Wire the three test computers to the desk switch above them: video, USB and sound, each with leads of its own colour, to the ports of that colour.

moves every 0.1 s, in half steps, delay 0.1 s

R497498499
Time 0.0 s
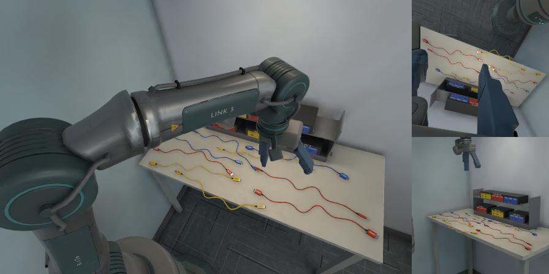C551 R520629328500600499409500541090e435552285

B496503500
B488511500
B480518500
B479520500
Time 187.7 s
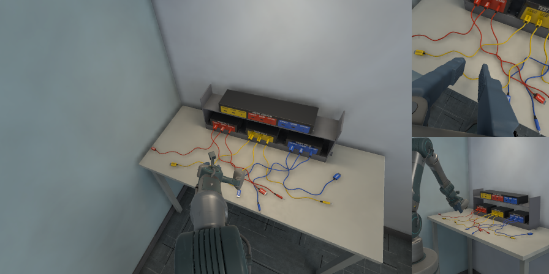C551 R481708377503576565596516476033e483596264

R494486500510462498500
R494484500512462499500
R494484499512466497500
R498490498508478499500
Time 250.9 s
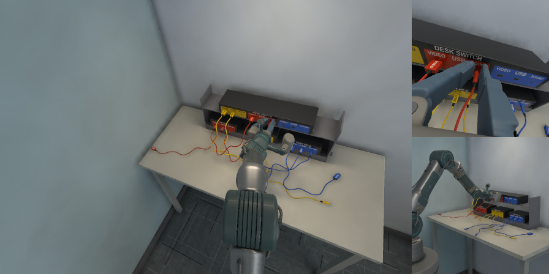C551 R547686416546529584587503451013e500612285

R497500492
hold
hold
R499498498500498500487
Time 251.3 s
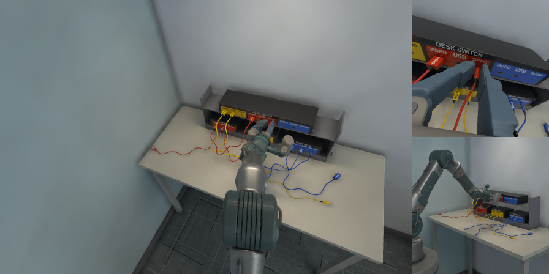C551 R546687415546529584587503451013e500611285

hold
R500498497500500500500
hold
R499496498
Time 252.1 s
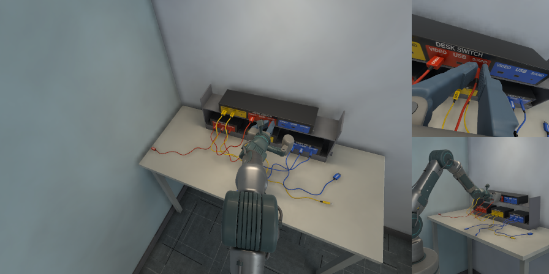C551 R546687415546531583587503451008e500611285

R509494513
R510494515
R511494516
R513494518
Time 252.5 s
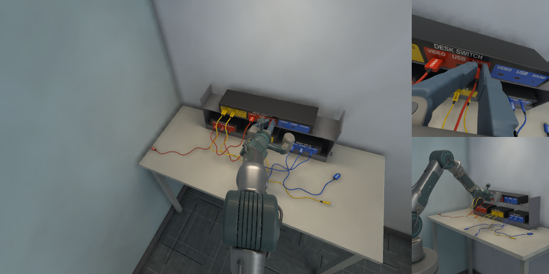C551 R547687416546533583587503451008e501612286

R514494520503500498500
R514494517
R507494507
R502496499
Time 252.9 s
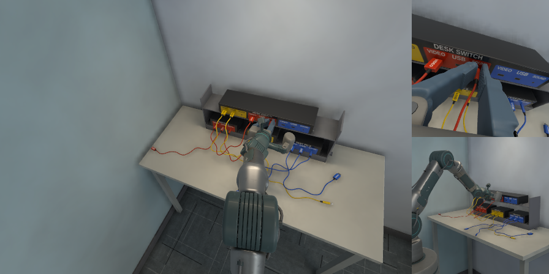C551 R547687417545533583587502452008e501613286

R499496496502500499500
R498496494
hold
hold
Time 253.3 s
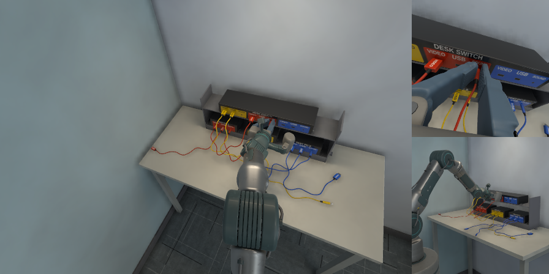C551 R547687417545532583587502452008e501612285

R501496497501500502510
R502496499501500502507
hold
R500494497
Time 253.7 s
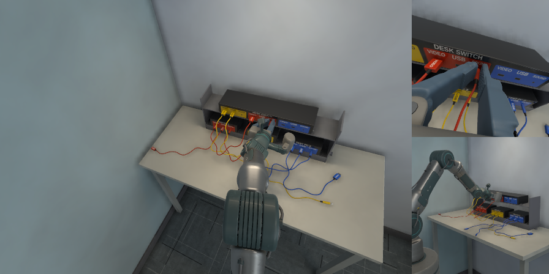C551 R547687417545532583587503451013e501612285

R499488491
R496476483
R490454472
R486438466
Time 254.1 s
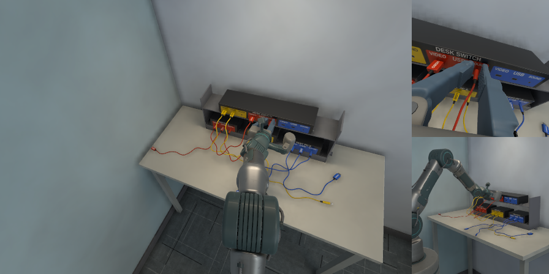C551 R546684415545532583587503452015e500610284

R485434469
R488442476
R492458486
R496472491
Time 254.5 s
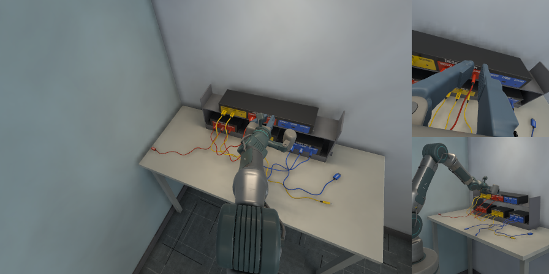C551 R544672409545532583587503452015e498603275

R499486496
hold
hold
hold
B500502500
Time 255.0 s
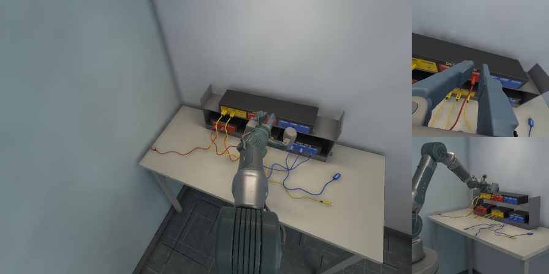C551 R543670409545532583587503451015e497602273

R500496497 B501509500
B501519500
B502530500
B502539500
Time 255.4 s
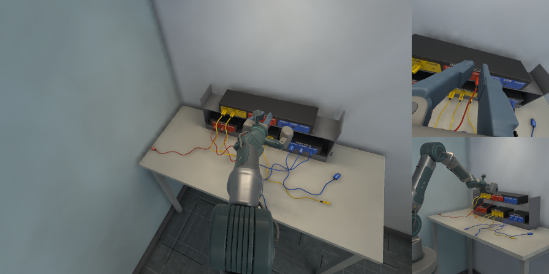C551 R539669411545532583587503452015e494602275

B503547500
B503555500
B504561500
B504566500
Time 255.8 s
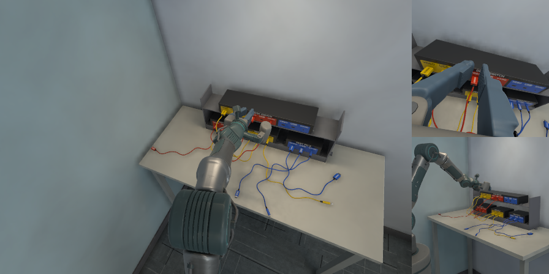C551 R521669421545532583587503451015e477602283

B505569501
B505572501
B505572500
B504570500
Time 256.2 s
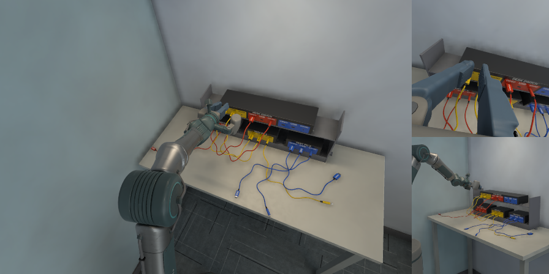C551 R495669435545532583587503452015e452602297

B504567500
B504563500
B504557500
B503550500
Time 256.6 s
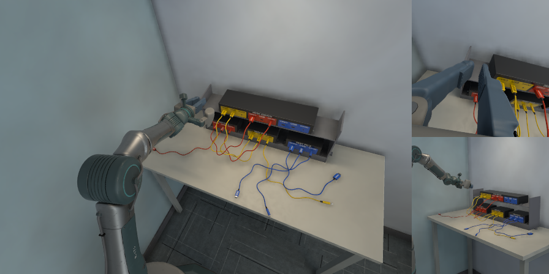C551 R470669447545532583587503451015e427602310

B502542500
R502496496500500500500 B502532500
B502522500
B501512500
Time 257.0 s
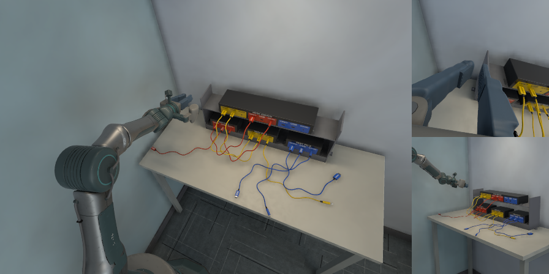C551 R456669455545532583587503451015e411602318

hold
hold
hold
R499498498
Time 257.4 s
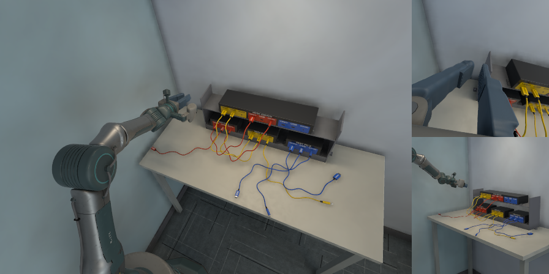C551 R455669455545532583587503451015e409602319

hold
hold
R506498488501504502500
R513498476502510503503
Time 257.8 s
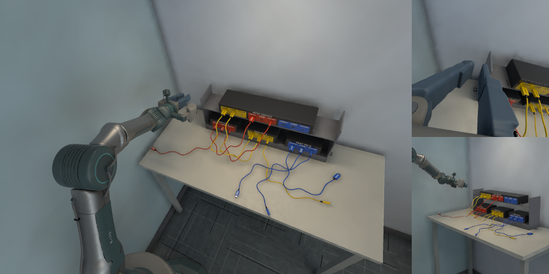C551 R455669455545532583587503451015e408602319

R523496456506520505500
R531496442509528508500
R537500431510534510500
R539504429508538509503
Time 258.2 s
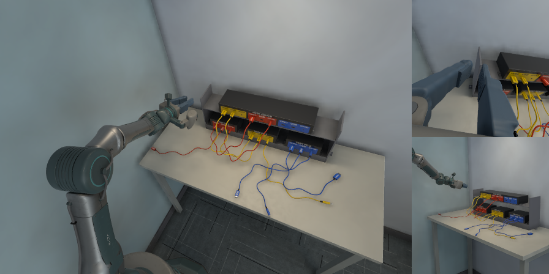C551 R460669446556530577579510439018e408600317

R539508428506540509500
R538512429505540509500
R537514430504540508500
R535514430503540507504
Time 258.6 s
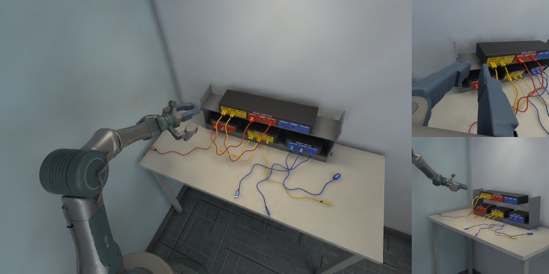C551 R468672432573531561558518421021e406598314

R534518429501540506500
R534518431502540506500
R533520434500540506500
R532520436501542506504
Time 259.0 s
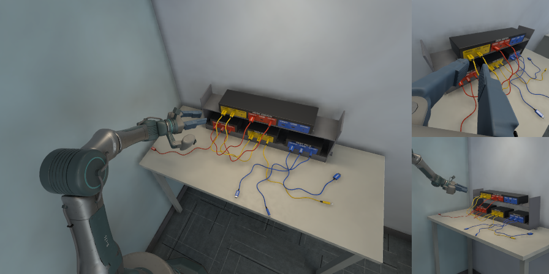C551 R474675418585534539534521408025e406599315

R530520437499542506500
R529520438498540507500
R528520438498540507500
R528522439499540507503
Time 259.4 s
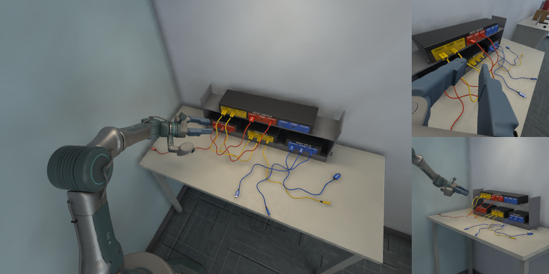C551 R480680405591538514505522403029e407601318

R524522443499540507500
R523522445497540506500
R522522444495538508500
R522522447497538509503
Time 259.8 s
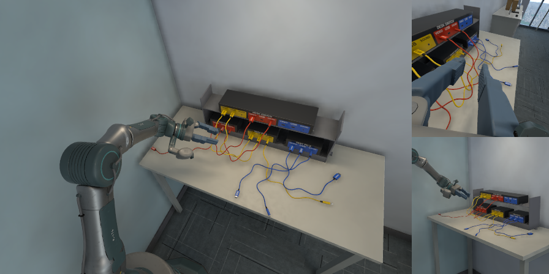C551 R485685394589543487477520405032e410604323

R521520447499538508500
R518522449498540510500
R516524451496538511500
R516526454497538511503
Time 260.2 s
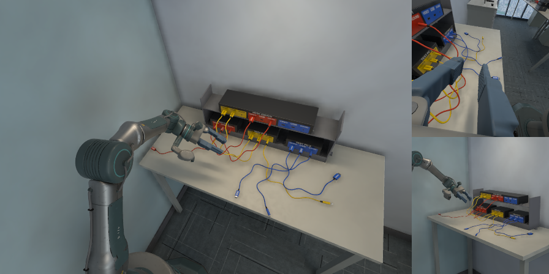C551 R490690383579549463450516415035e415609328

R516526454497538511500
R516528455497538513500
R513526456495536512500
R512524459496534512500
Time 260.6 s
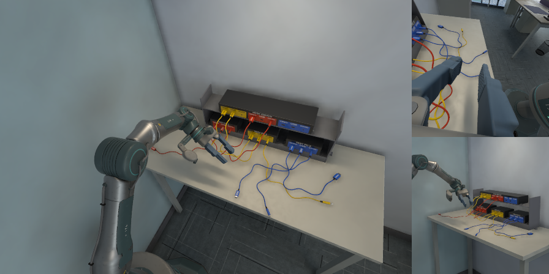C551 R493697374561554442428508431038e422615332

R509520464497530510500
R508516471499524509503
R506510480500516507500
R503506488500510504500
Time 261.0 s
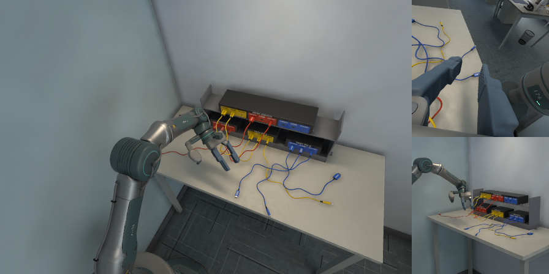C551 R495701367545557431415502447040e429620335

R500502493
R499500497500502500500
hold
hold
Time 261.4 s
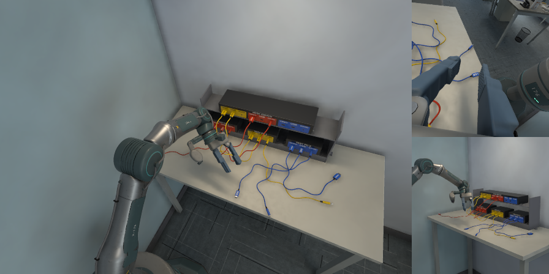C551 R495702366541557429414500450041e431621335

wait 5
R497498498
R496498500
hold
hold
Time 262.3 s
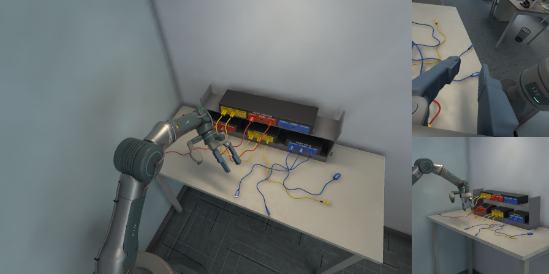C551 R495702367541557429414500450041e431621335

hold
R499510490497500498500
R500526484493498496500
R499548474486496492500
R499564467481494489500
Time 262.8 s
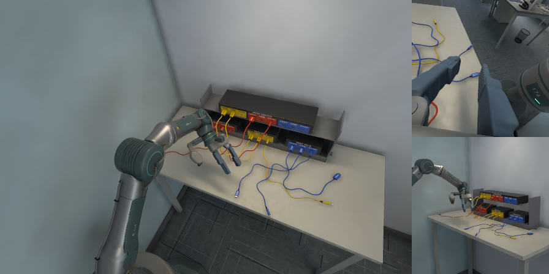C551 R495705365543555428414500449041e431622336

R499576462479494488500
R500576462480494487500
R503568466483494489500
R503558473487496491500
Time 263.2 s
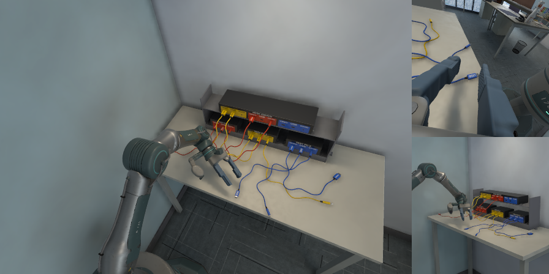C551 R495720358550541423416500446041e433631342

R505546482493498496500
R508534488
R516516491
R524506490500500500500
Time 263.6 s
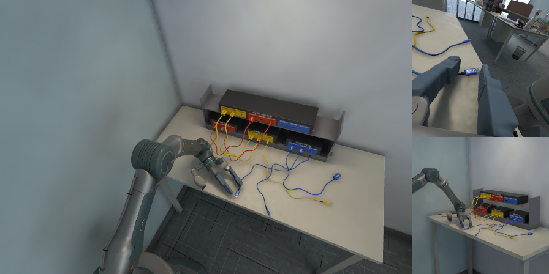C551 R496730354553534422417500444041e435638346

R528500488
R531498487
R531498487
R531498490
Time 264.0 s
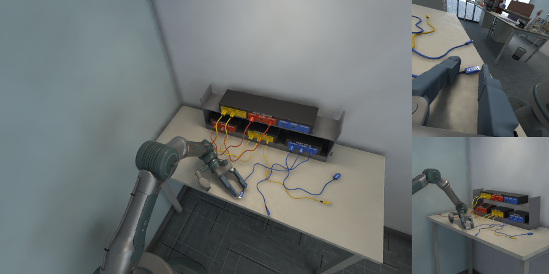C551 R502731352553533422417500444040e438639345

R530498492
R530498491
R531498494
R531498497
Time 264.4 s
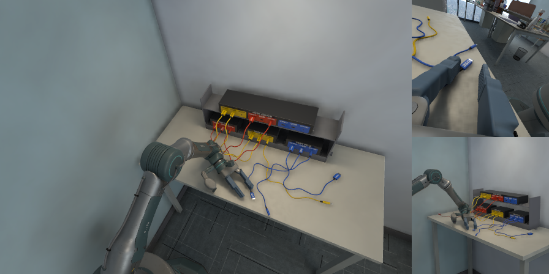C551 R508731351553534422417500444041e442640344

R532498500
R530498499
R527498499
R520496499501498498503
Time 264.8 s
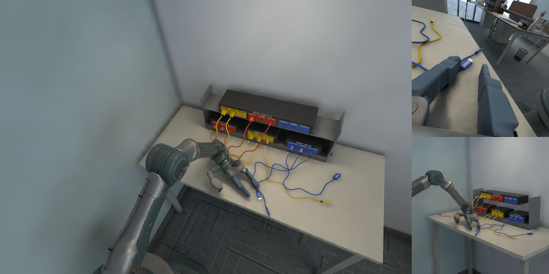C551 R515731350552534422417500444041e445642343

R506490499
R487480494500498500506
R467476478500494500500
R452474467500488500503
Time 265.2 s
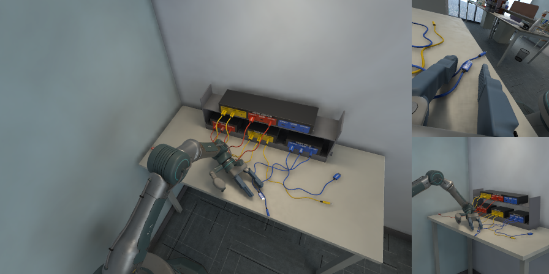C551 R517730350553534422418500443047e446641342

R442474481500480500500
R444472508500476500500
R467478535500478500500
R494486548500482500500
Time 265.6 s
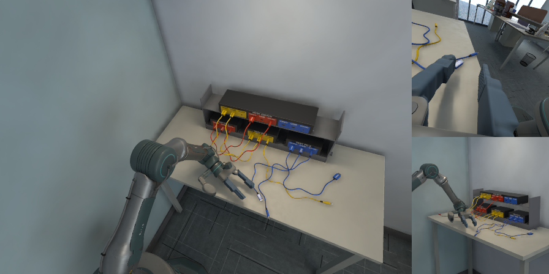C551 R507725347563534430426500433050e437629339

R508494544499488501500
R507494527499494501503
R504496510500498500500
hold
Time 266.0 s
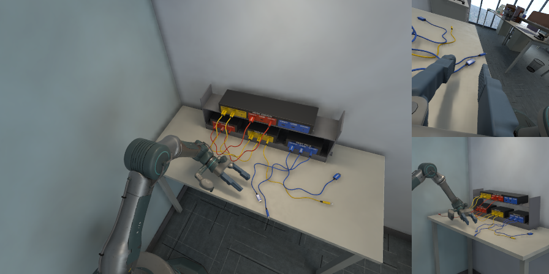C551 R506723356569533436433499426050e434629341

R499498498
hold
hold
hold
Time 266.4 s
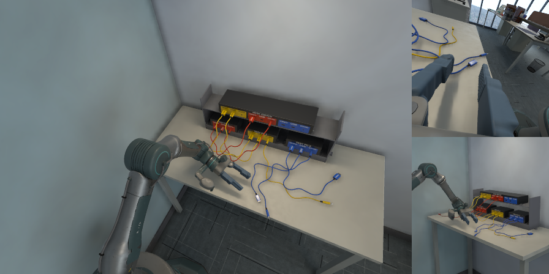C551 R507723356570533437433500426053e434629341

hold
hold
hold
hold
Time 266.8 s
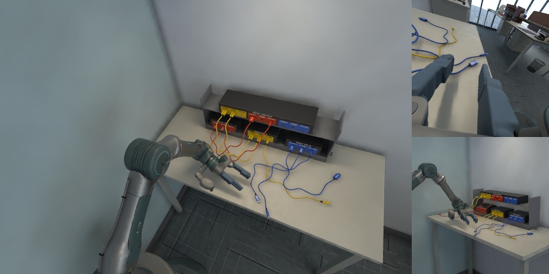C551 R507723356570533437433500426053e434629341

hold
hold
hold
hold
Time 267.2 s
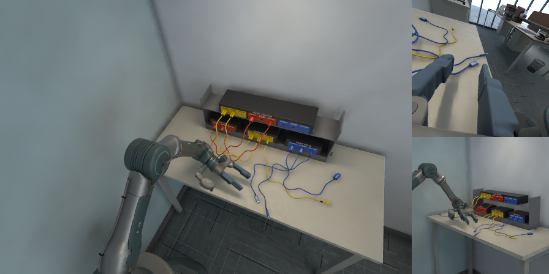C551 R507723356570533437433500426053e434629341

R508502491500500500496
R518506481500500500488
R530512471500502500500
R538516467500502497495
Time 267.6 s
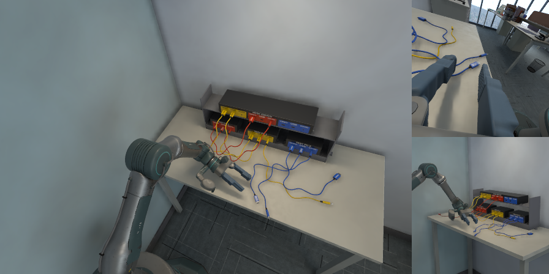C551 R508724355570533436433500426041e435629340

R537520467
R531522474
R519522485
R510520493
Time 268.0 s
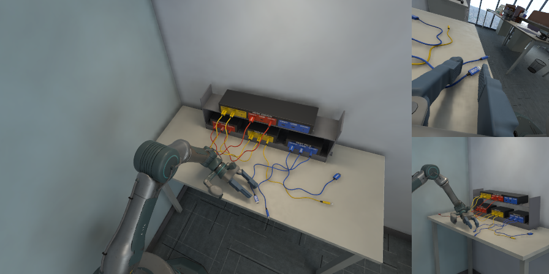C551 R516728348569533436432500427036e441632339

R509512492
R513502485
R516498482
R517498486
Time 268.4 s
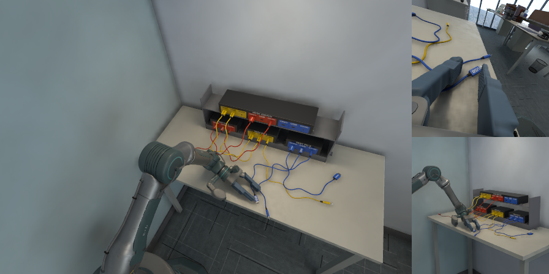C551 R519732346569533436432500427036e443634339

R513500493
R510502499
R506502500
hold
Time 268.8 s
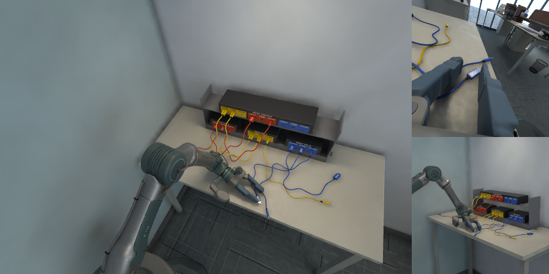C551 R522732345569533436432501427036e445634338

hold
R499502499499500501465
hold
hold
